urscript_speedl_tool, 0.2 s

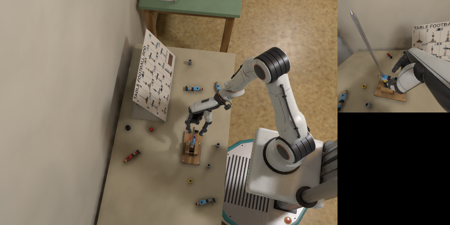R 72 1593 516, -17 72 -67, -97 -1 24, 19, tips 21 38 176, 21 96 179, 9 61 100, -14 57 88, -31 56 80. Base. Camera 1759, -4 93 36, 100 4 0

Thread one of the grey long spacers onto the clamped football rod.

speedl(in_tool([-0.099, -0.115, -0.150, -0.09, -0.07, 0.11]), a=5)
rq_move(219)
set_thumb([0.000, 0.000, 0.000])
set_index([0.000, 0.000, 0.000])
set_middle([-0.001, -0.002, 0.007])
set_ring([-0.002, -0.001, 0.007])
set_little([0.001, -0.002, 0.005])
set_base([0.000, 0.000, 0.00])
